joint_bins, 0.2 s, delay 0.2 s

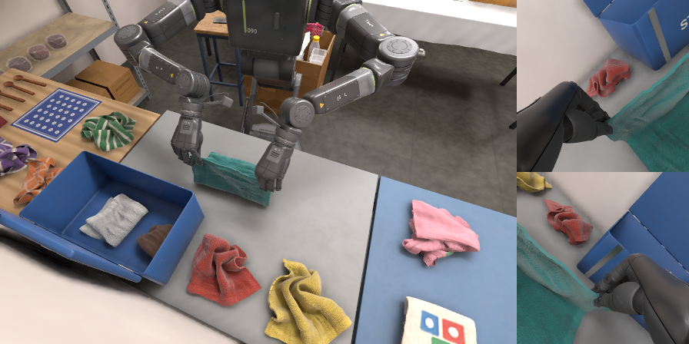R joints 82 30 -83 96 40 -72 68, 594 -86 908, 12 1 -99, 99 4 12, 0, tips 13 41 126, 26 49 125, 3 51 127, -13 47 122, -28 49 109. L joints 94 38 -98 89 58 -48 49, 623 136 909, 12 -3 -99, -95 29 -12, 0, tips 14 -40 126, 20 -53 126, 4 -50 126, -13 -47 122, -28 -49 109. Torso joints 262. Base. Camera 969 207 1514, -53 -14 -84, -25 97 0

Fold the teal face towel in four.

123 134 120 143 109 130 142 0 128 128 128 128 128 128 128 128 128 128 128 128 128 128 128 117 136 129 146 94 129 154 1 128 128 128 128 128 128 128 128 128 128 128 128 128 128 128 128 128 128 128
